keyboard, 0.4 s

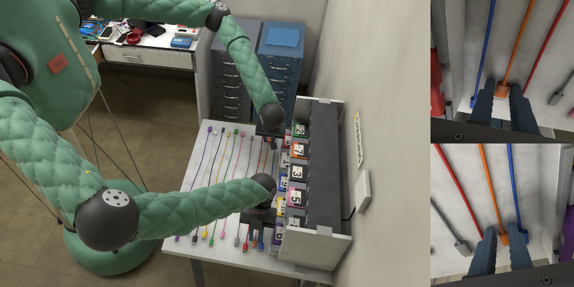R 100 1065 505, -6 95 -30, 98 0 -20, 16. L 189 1065 929, 6 95 30, -98 0 21, 20. Base. Camera 1080, -2 76 65, 100 3 0

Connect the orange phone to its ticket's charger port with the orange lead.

R> a2 f1 s10 L> q1
